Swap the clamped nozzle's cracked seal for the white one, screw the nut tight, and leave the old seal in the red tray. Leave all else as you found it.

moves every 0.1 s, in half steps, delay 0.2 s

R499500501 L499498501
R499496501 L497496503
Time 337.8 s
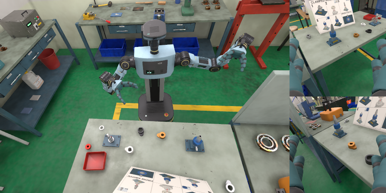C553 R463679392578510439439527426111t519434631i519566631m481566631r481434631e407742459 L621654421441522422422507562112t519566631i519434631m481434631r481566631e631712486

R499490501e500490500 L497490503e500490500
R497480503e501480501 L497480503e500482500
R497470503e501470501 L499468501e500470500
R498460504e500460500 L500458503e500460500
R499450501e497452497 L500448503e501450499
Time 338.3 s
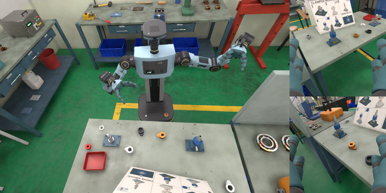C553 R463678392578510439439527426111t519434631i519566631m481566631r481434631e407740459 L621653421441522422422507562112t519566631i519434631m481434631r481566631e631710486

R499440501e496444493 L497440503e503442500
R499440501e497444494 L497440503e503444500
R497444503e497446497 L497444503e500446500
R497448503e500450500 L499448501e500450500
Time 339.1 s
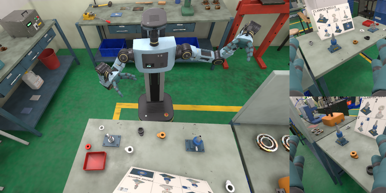C553 R463659392578510439439527426111t519434631i519566631m481566631r481434631e406722458 L621634421441522422422507562112t519566631i519434631m481434631r481566631e631692486

R497448503e500450500 L497448503e500450500
R499450501e500450500 L499450501e500450500
R499450501e500450500 L499448501e500450500
R499452501e501452501 L499452501e500452500
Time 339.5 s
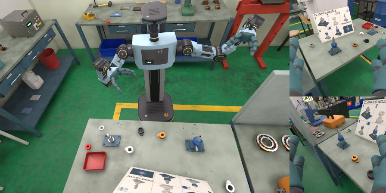C553 R463650392578510439439527426111t519434631i519566631m481566631r481434631e406713458 L621625421441522422422507562112t519566631i519434631m481434631r481566631e631683485

R497450503e500452500 L497450503e500452500
R497452503e501454501 L497452503e500454500
R497450503e500452500 L498450504e500452500
R499450501e500452500 L498450504e500452500
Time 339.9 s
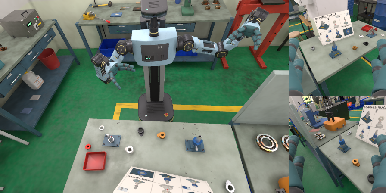C553 R463641392578510439439527426111t519434631i519566631m481566631r481434631e406703458 L621616421441522422422507562112t519566631i519434631m481434631r481566631e631674485

R499450501e500452500 L497450503e500452500
R500450503e500452500 L499448501e500450500
R498450504e500452500 L499448501e500450500
R497452503e501452501 L497450503e500452500
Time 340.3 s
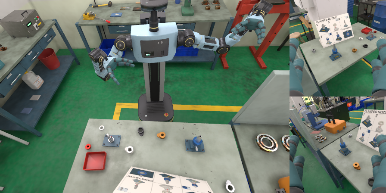C553 R463632392578510439439527426111t519434631i519566631m481566631r481434631e406694458 L621607421441522422422507562112t519566631i519434631m481434631r481566631e631665485

R497450503e501452501 L497450503e500452500
R497450503e501450501 L497450503e500452500
R497454503e501454504 L498454504e499454501
R499462501e505460509 L498462504e496462501
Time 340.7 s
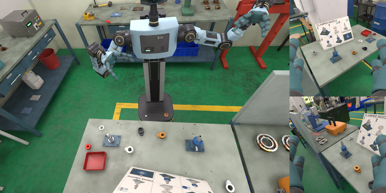C553 R463623392578510439439527426111t519434631i519566631m481566631r481434631e406686458 L621598421441522422422507562112t519566631i519434631m481434631r481566631e631656485

R499472501e505470509 L497472503e497472500
R500484503 L499482501
hold
hold
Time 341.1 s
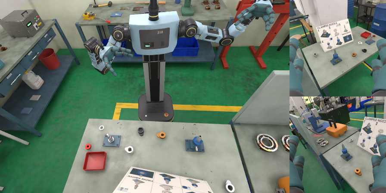C553 R463616392578510439439527426111t519434631i519566631m481566631r481434631e407678459 L621591421441522422422507562112t519566631i519434631m481434631r481566631e631648486

hold
hold
hold
R497498503 L494496503
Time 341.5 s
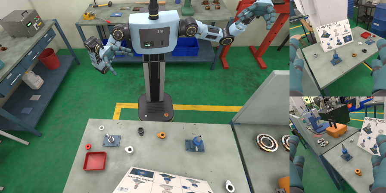C553 R463615392578510439439527426111t519434631i519566631m481566631r481434631e407677459 L621590421441522422422507562112t519566631i519434631m481434631r481566631e631648486

R497498503 L485494495498504504500
L468490483497510511500
L449484468495518521500e499504501
L430478456493524534500e498506504
L413474446492528548500e497510506
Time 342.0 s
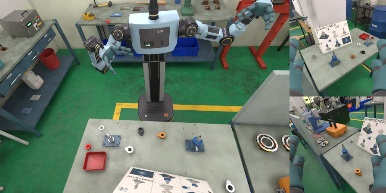C553 R463615392578510439439527426111t519434631i519566631m481566631r481434631e407677459 L619590420439521423422506563112t519566631i519434631m481434631r481566631e631648485

L405474440497530565500e494516503
L407476433506532581500e494516503
L422486423518528597500e493520504
L442504407531520612500e491522508
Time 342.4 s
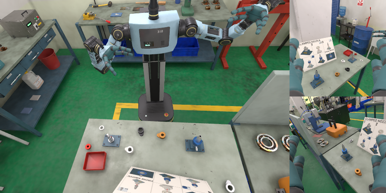C553 R463615392578510439439527426111t519434631i519566631m481566631r481434631e407677459 L604585410424499435435488575112t519566631i519434631m481434631r481566631e630649486

L469538388551510621500e491524511
L489586372570500625500e490526512
L502648363590490623500e489526515
L502712371608480616500e488524516
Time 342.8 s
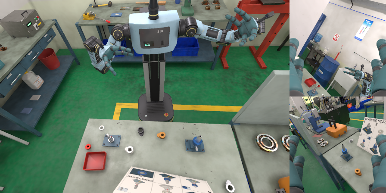C553 R463615392578510439439527426111t519434631i519566631m481566631r481434631e407677459 L592584393429460442470442576112t519566631i519434631m481434631r481566631e629651487

L489770399623476602500e489520521
L469806445629476585500
L446820497633478569500e492510521
L431806546628482551500e495506518
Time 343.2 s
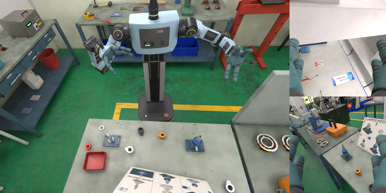C553 R463615392578510439439527426111t519434631i519566631m481566631r481434631e407677459 L593618369466467412526407525112t519566631i519434631m481434631r481566631e627656489

L425766584616490538500e499498514
L427716601599496526500e502496509
L439660599580498519500e504494504
L455604579556500511500e503494500
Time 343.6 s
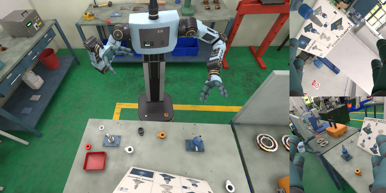C553 R463615392578510439439527426111t519434631i519566631m481566631r481434631e407677459 L582675373478531408560430462112t519566631i519434631m481434631r481566631e625660494

L474554548532502506500e504492496
Le504492496
L498504507506502500500
hold
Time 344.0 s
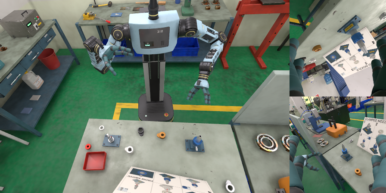C553 R463615392578510439439527426111t519434631i519566631m481566631r481434631e407677459 L573698388475562426566455440112t519566631i519434631m481434631r481566631e625660496

hold
hold
hold
hold
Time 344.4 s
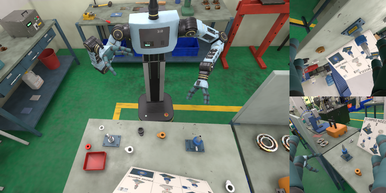C553 R463615392578510439439527426111t519434631i519566631m481566631r481434631e407677459 L573699389474564427566456438112t519566631i519434631m481434631r481566631e625659495

L500496503
hold
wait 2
B503501501
B512504506
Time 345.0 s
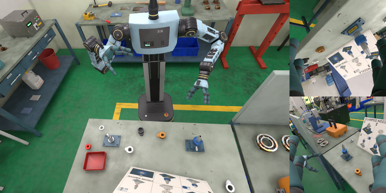C553 R463615392578510439439527426111t519434631i519566631m481566631r481434631e407677459 L573699389474564427566456438112t519566631i519434631m481434631r481566631e625659495

L500500500 B525508513
B537512519
B545515522
B547516523
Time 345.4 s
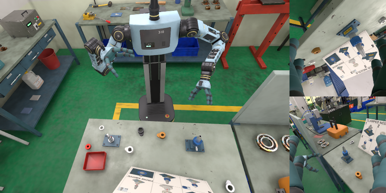C553 R467614385580509441441527424111t519434631i519566631m481566631r481434631e409677452 L578698385476563426567456440112t519566631i519434631m481434631r481566631e627659492

B544515522
B536512518
B525508512
B511503506
